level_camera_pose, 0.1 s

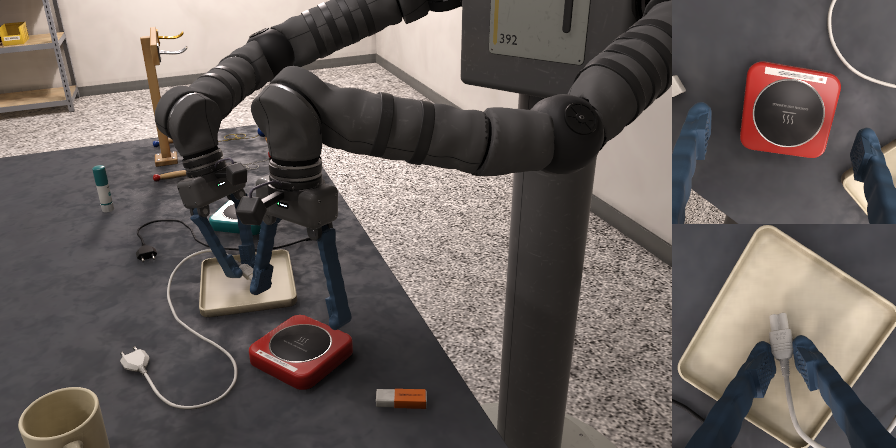R -186 531 942, 23 96 -18, -64 1 -77, 17. L -75 468 731, -6 100 -7, -77 0 63, 124. Camera 565, -3 44 90, 100 6 0
R453633486523596482436501423017 L481617433494600493423500563124

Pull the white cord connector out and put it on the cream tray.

R453635486522596481436500423042 L490609432495600494423500563124
